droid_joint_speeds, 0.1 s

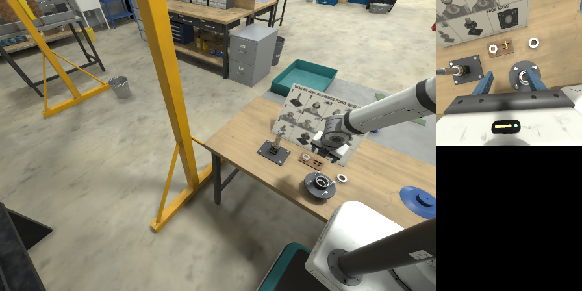R joints -75 16 131 -43 35 -65, 249 360 200, 40 -3 -92, -6 -100 0, 73. Torso joints 614. Base. Camera -379 351 793, 47 46 -75, 69 -73 -1

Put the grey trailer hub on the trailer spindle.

[-0.01, 0.00, 0.00, 0.00, 0.00, 0.01, 0.34, 0.000, -0.160, 0.000, 0.00]
